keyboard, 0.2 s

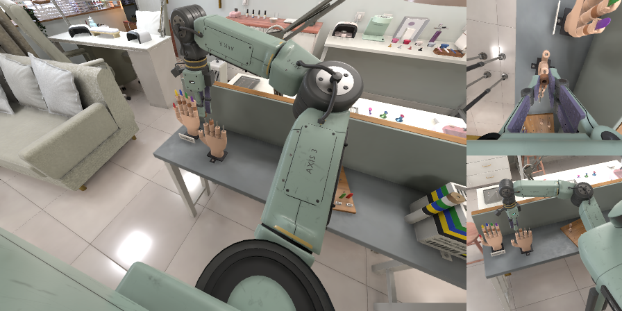R -106 343 515, 0 100 0, 28 0 96, 15. Base. Camera 565, 0 75 66, 100 0 0

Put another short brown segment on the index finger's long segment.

> f6 x10
